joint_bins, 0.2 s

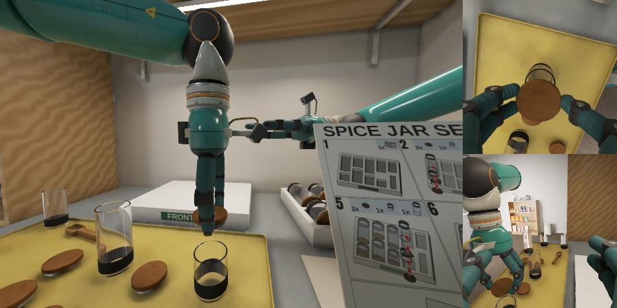R joints 103 82 -95 97 23 58 152, 516 -122 264, 0 100 0, 100 0 -1, 112, tips 0 -65 146, 12 64 147, -12 64 147. L joints 123 41 -85 109 -82 79 -93, 414 -14 131, 3 -1 -100, -99 11 -3, 45, tips 0 31 145, 12 -30 147, -12 -31 147. Torso joints 393. Base. Camera 188 -13 235, 99 -14 -8, -14 -99 0

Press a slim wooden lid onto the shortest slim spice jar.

128 128 128 128 128 128 128 227 128 128 128 128 128 128 128 128 128 137 130 131 125 139 133 124 58 128 117 121 128 137 124 128 137 124 128 128 128 128
